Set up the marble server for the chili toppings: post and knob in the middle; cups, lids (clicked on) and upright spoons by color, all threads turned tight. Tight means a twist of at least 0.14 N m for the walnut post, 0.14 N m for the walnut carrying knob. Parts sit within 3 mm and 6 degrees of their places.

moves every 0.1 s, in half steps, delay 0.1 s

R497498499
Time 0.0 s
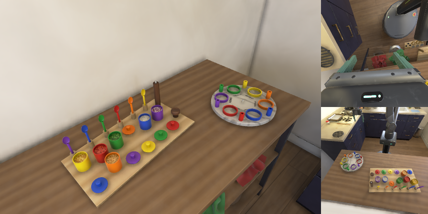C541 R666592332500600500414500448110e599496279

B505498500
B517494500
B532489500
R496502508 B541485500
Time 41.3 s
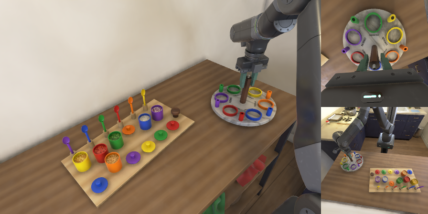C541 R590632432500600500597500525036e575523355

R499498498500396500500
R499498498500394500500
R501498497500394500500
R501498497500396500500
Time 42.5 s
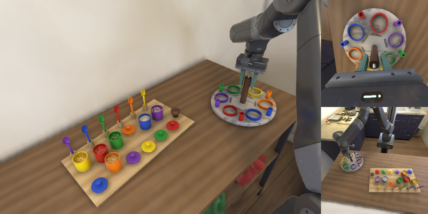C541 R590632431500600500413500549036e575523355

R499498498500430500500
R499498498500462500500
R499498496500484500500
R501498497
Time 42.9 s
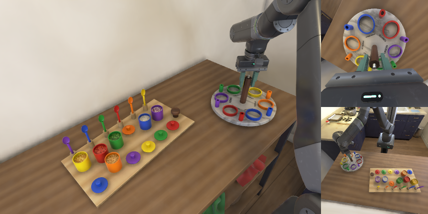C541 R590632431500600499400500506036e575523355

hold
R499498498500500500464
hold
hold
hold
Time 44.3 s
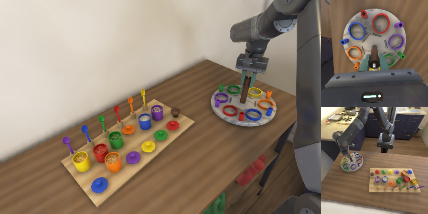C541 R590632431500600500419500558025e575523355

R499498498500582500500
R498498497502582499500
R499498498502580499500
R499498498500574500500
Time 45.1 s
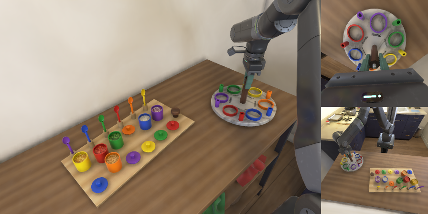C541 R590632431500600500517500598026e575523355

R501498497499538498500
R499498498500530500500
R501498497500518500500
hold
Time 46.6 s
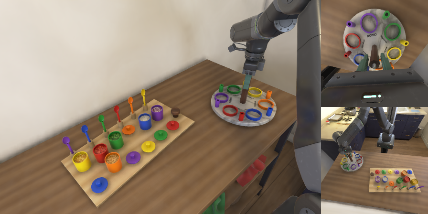C541 R590631431500600500547500588036e575522354

R492436498500494500500
R470442501500486500500
R443454505500480500518
R415474507500474500500
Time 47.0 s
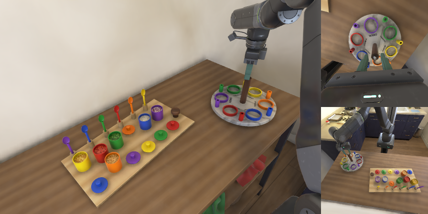C541 R587618432500600500542500591036e574518350

R399488504500468500500
R390496498500466500500
R388498492500466500500
R389498486500466500500
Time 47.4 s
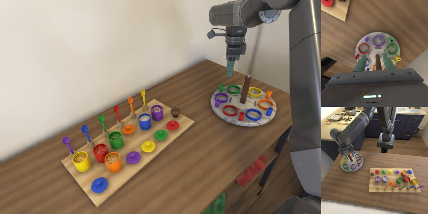C541 R566615433500600500521500598054e564518349

R392500480501466502500
R394508473501466502500
R396516469500466500500
R400528467500468500500
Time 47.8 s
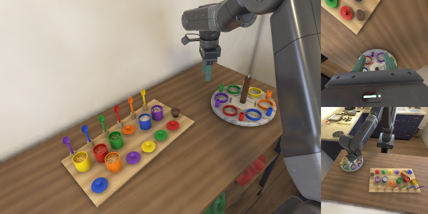C541 R542616429500600500495500600054e554518346

R406540462501468502500
R417554460501466502500
R427566460500466500500
R443576466498468501500
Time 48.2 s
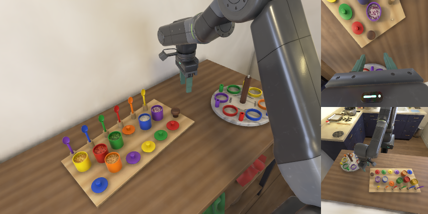C541 R521625422500600500469500595054e543520344

R461578476498472501500
R481564486501480502500
R493542493501488502500
R499520496
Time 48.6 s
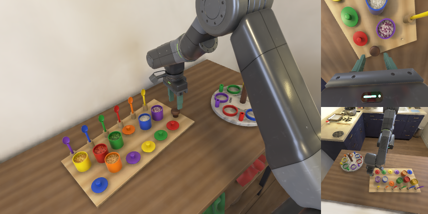C541 R512641417500600500450500587054e536526347

hold
R502498499500500500500
hold
hold
hold
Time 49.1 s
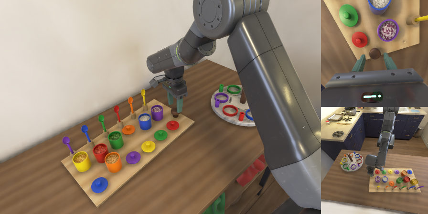C541 R512644416500600500449500586054e535527348

R502498499
R503498501
hold
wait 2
R500510500
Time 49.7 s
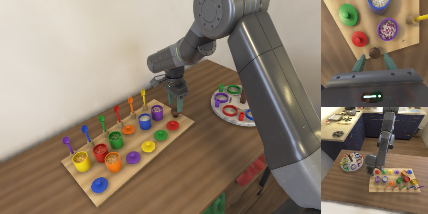C541 R512644417500600500449500586054e535527348

R500522500
R500530500
R501534497
R501530497
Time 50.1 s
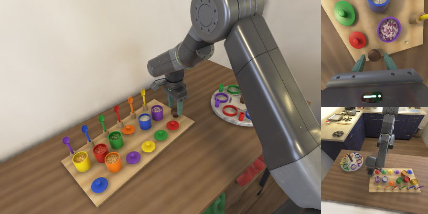C541 R512649417500600500449500586054e534530350

R499522498
R502510499
R502502499
hold
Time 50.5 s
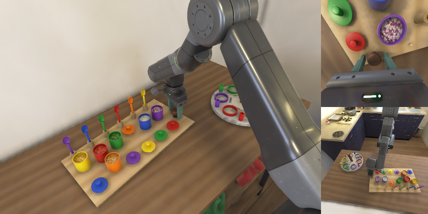C541 R512653417500600500449500586054e533532351

R499498498500500500460
R499498498500500500460
R502498499500500500460
hold
R502498499500500500461
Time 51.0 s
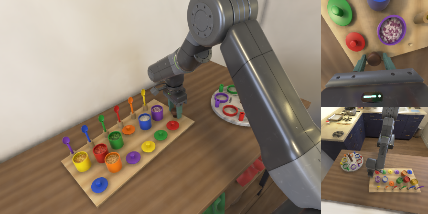C541 R512653417500600500449500586039e533532351

hold
R501496497
R501484497500496500500
R503466498500492500500
R510442500501486502500
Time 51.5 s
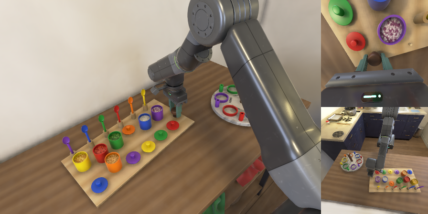C541 R512652417500600500448501585038e533532351

R516424501500478500500
R527410504500474500500
R538408506500472500500
R552412508500470500500
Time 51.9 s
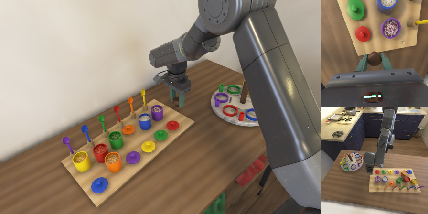C541 R515637418500600500435500576038e538524346

R563418510500470500500
R571428512500470500500
R579438513499470498500
R588452515499470498500
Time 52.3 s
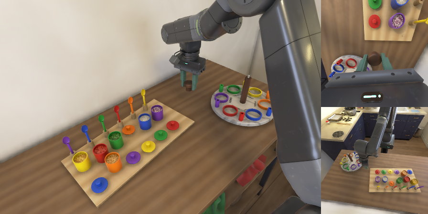C541 R528619420499600500420499560038e548516341

R595464515500470500500
R601478516500470500500
R601488516502470499500
R599496517502470499500
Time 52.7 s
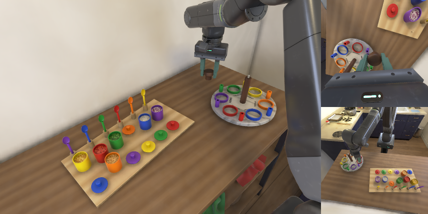C541 R549611424499600500408500540038e558513340

R601500516500470500500
R602500518500470500500
R599498517502470499500
R592500514501472497500
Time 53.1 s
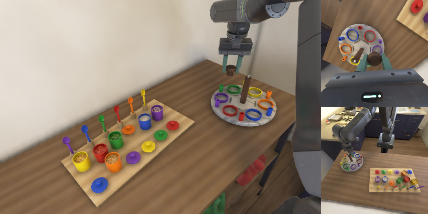C541 R571611428499600500402499518038e567514344

R581502512499476498500
R554510509500482500500
R528516502502490499500
R511510498
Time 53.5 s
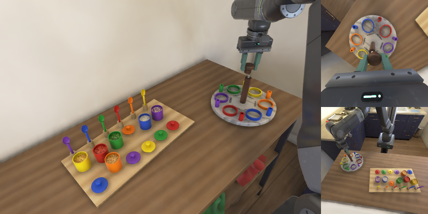C541 R588612431499600500400499499038e575516347

R503502498
R501498497500500500500
hold
R498500497
R498502497
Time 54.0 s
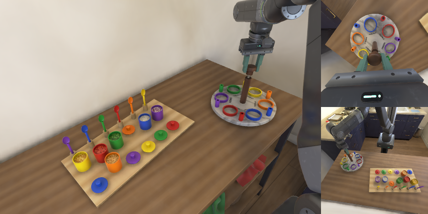C541 R590614431500600500400500498038e575517348

R498506497
R501508497
R501508497
R501508497
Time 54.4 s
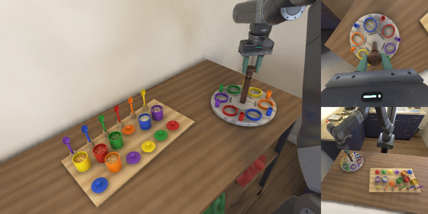C541 R590615431500600500400500498038e575517349

R499506498
R499504498
R501496497
hold
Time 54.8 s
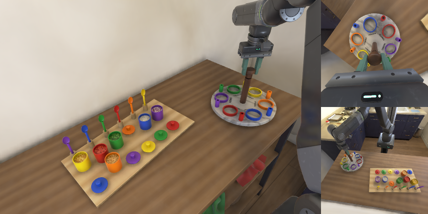C541 R590617431500600500400500498038e575518349

hold
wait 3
R499498498500544500500
R499498498500590500500
R501498497500608500500
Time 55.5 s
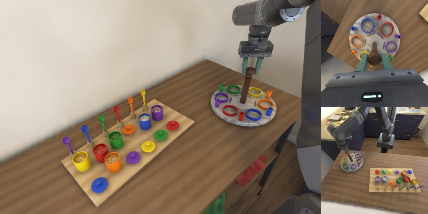C541 R590617431500600500402500521038e575518349

R501498497502608499500
R501498497502608499500
R501498497500608500500
R501498497500608500500
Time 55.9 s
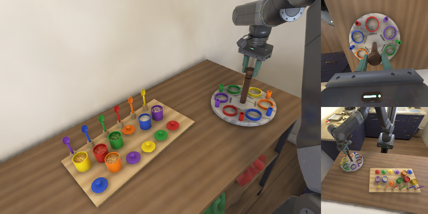C541 R590617431500600500448500585038e575518349

R501498497502608499500
R501498497502608499500
R501498497500608500500
R501498497500610500500
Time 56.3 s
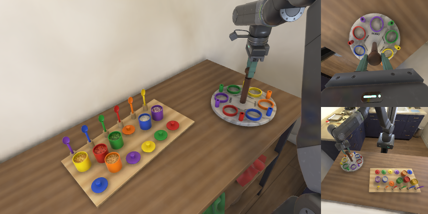C541 R590617431500600500527500596038e575518349

R501498497502610499500
R501498497502608499500
R501498497499602498500
R501498497499572498500
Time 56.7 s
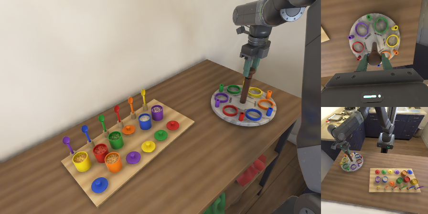C541 R590617431500600500589500546038e575517349

R501498497502538499512
R501498497502516499500
hold
hold
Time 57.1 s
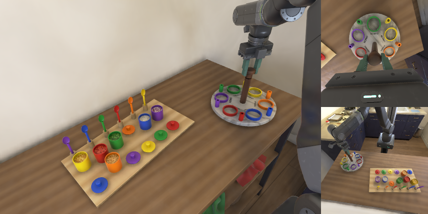C541 R590617431500600500598500521038e575518349

hold
hold
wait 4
R498498497
hold
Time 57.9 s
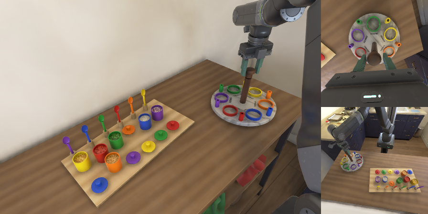C541 R590617431500600500598500521050e575518349

R498498497
hold
hold
R499498498500458500500
R501498497500414500500
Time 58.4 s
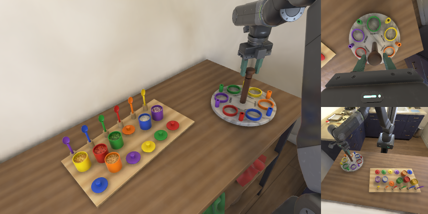C541 R590617431500600500597500525050e575517349

R499498496500398500500
R499498496500398500500
R499498498500398500500
R499498498500398500500
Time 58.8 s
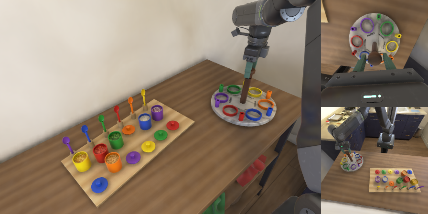C541 R590617431500600500553500585050e575517349

R501498497500398500500
R499498496500398500500
R498498497500398500500
R499498498500398500500
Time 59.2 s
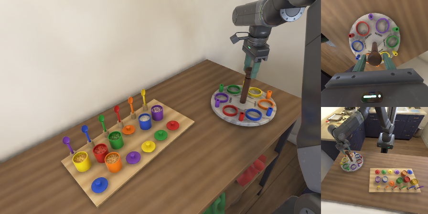C541 R590617431500600500479500598050e575517349

R501498497500398500500
R501498497500398500500
R499498498500398500500
R499498498500398500500
